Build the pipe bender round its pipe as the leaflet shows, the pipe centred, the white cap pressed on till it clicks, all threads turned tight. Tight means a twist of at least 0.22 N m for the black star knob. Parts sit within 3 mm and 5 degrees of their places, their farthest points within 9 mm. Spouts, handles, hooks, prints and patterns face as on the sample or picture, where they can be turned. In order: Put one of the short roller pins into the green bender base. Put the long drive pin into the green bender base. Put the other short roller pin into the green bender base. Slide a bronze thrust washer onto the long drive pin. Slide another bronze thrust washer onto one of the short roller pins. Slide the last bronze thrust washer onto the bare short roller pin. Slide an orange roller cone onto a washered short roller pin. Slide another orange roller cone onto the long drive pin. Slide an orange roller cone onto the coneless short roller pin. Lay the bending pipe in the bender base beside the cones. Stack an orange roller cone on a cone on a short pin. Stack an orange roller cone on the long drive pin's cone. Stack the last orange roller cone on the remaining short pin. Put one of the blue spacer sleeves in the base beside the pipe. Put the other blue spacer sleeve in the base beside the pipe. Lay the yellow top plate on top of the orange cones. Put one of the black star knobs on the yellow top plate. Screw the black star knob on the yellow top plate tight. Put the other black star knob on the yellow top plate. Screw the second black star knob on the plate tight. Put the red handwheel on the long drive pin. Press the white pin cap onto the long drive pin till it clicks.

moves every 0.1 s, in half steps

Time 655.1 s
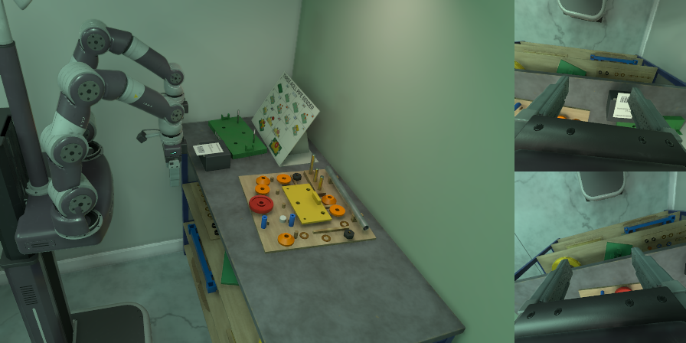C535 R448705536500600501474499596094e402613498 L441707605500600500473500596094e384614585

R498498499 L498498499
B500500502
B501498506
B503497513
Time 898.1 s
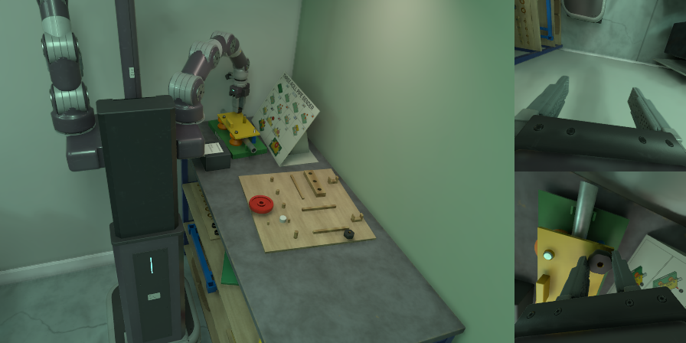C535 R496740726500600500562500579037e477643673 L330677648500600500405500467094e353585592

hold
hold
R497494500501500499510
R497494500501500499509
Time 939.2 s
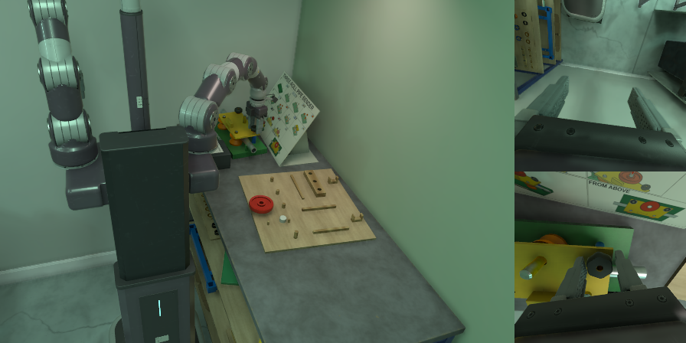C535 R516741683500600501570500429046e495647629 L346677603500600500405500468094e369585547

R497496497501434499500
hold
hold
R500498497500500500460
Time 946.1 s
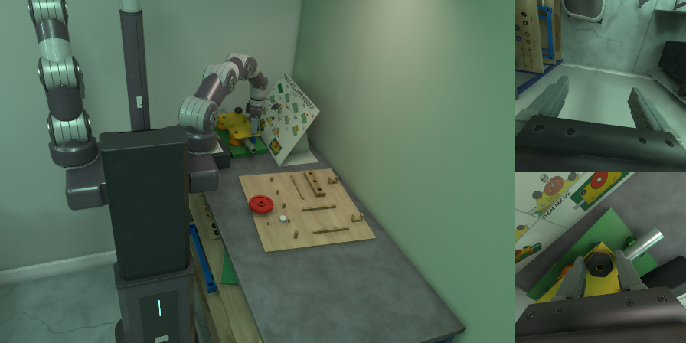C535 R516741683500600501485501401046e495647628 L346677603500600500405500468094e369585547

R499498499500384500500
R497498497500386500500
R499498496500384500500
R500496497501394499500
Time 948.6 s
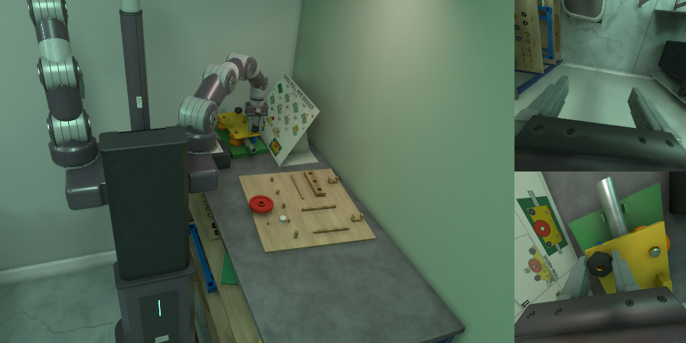C535 R516741683500600501401500488037e495647629 L346677603500600500405500468094e369585547

R500496497501616499500
R500496497501616499500
R500496497501616499500
R500496497501616499500
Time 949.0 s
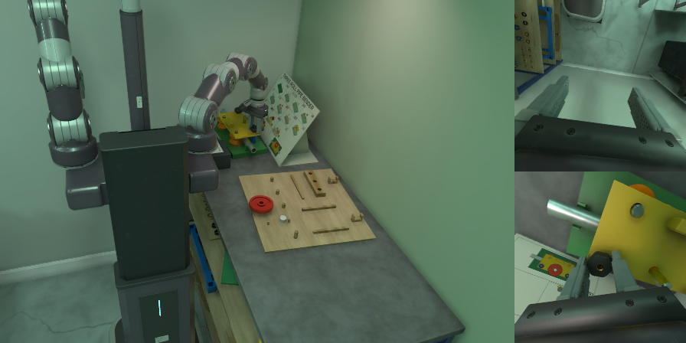C535 R516742683500600501424499565037e495647628 L346677603500600500405500468094e369585547

R500496497501618499500
R500496497501618499500
R500496497501614499500
R500496497501616499500
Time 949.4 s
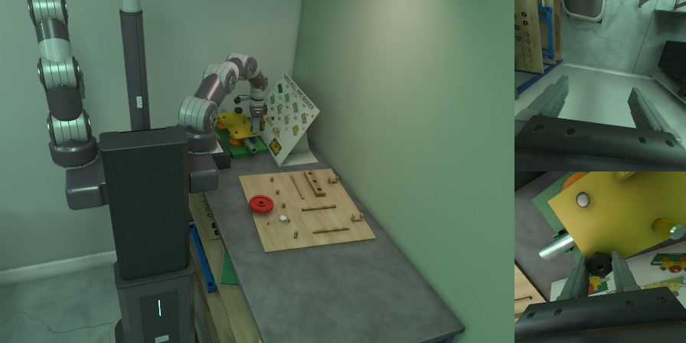C535 R516742683500600501487499599037e495647628 L346677603500600500405500468094e369585547

R500496497501616499500
R500496497501616499500
R500496497501616499500
R500496497501616499500
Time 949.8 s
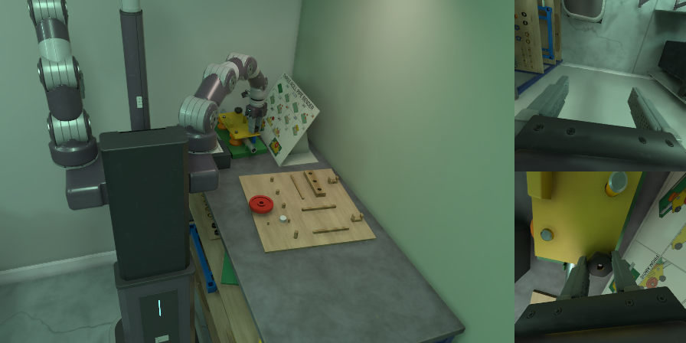C535 R516742683500600501573499569037e495647628 L346677603500600500405500468094e369585547

R500496497501616499500
R500496497501616499500
R500496497501606499500
R500496497501566499500
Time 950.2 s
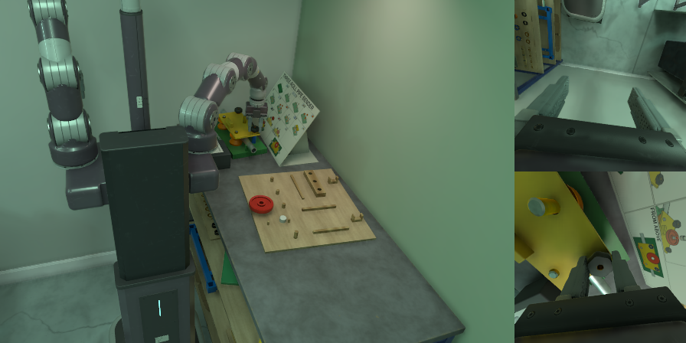C535 R516742683500600501600500496037e495647628 L346677603500600500405500468094e369585547

hold
hold
R500496497501500499510
R500496497501500499509
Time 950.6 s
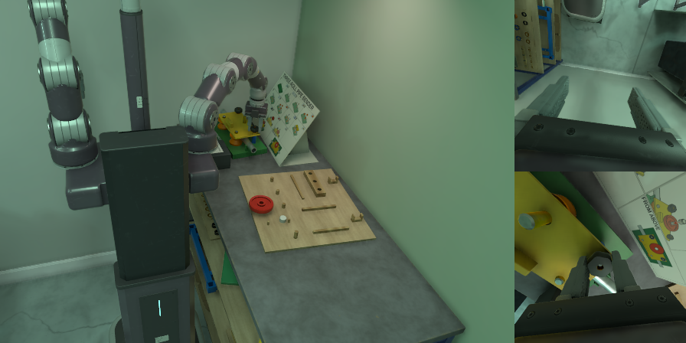C535 R516742683500600501599500485045e495647628 L346677603500600500405500468094e369585547

hold
R499498496500472500500
R497498497500426500500
R499498499499394499500
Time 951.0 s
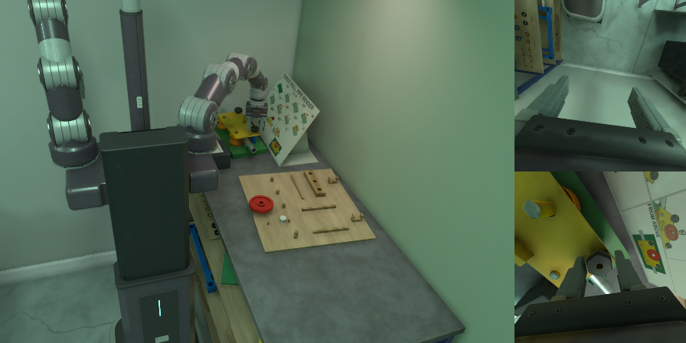C535 R516742683500600501600500508046e495647628 L346677603500600500405500468094e369585547

R499496499499386499500
R500496497500384500500
R499496496500382500500
R499498496500384500500
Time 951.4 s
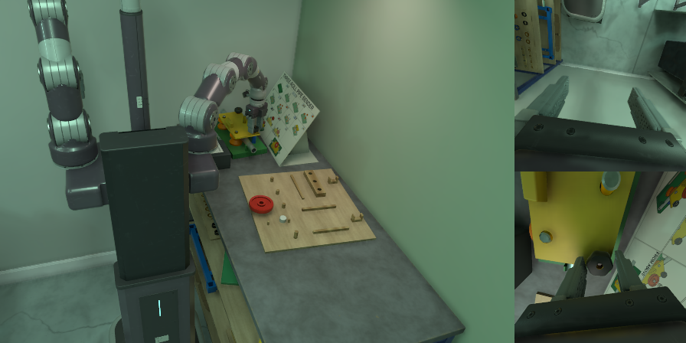C535 R516741683501600501569499572046e495647628 L346677603500600500405500468094e369585547

R497498497500384500500
R499498499499384499500
R499496499499384499500
R499496499500384500500
